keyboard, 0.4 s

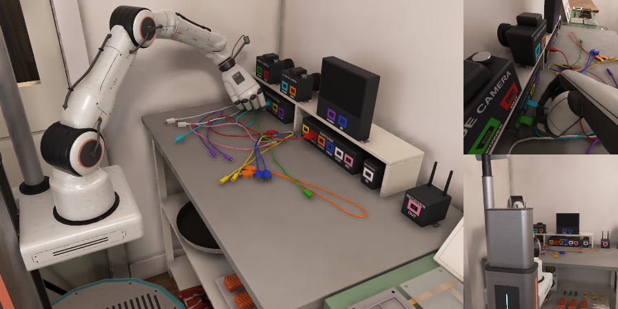R 104 614 1405, 38 85 36, 42 19 -89, 0, tips 25 54 156, 26 76 156, 9 64 89, -15 61 79, -31 59 72. Base. Camera 1504, 0 51 86, 100 1 0

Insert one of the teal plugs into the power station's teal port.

> z11 thumb -4 -42 21 index -7 41 19 middle 0 -2 14 ring 0 -3 9 little 1 -2 7
